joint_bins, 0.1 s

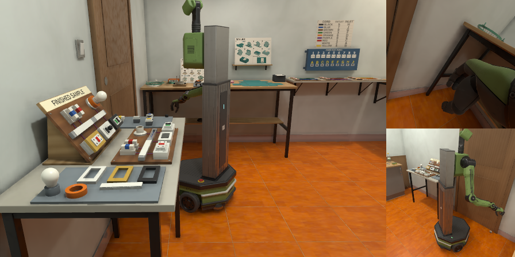R joints -8 22 79 -20 32, 465 -348 620, 28 -2 -96, 91 -30 27, 36, tips 15 21 124, 23 72 125, 6 72 125, -10 40 66. Torso joints 669. Base. Camera -892 1843 1200, 45 -85 -28, -89 -46 -1

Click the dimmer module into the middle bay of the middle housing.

128 128 128 128 128 95 128 128 128 128 128 128 128 128 128 128 128 128 128 128 128 138
